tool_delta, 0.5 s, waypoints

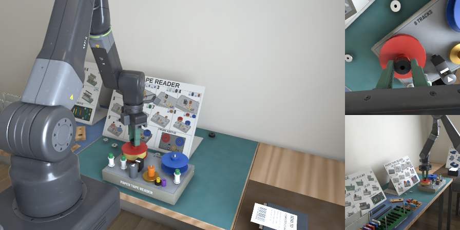R -119 530 882, 0 100 0, 56 0 -83, 29. Base. Camera 1389, 2 43 90, 100 -4 0

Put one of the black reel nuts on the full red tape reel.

R499500501500500634472 B500501500
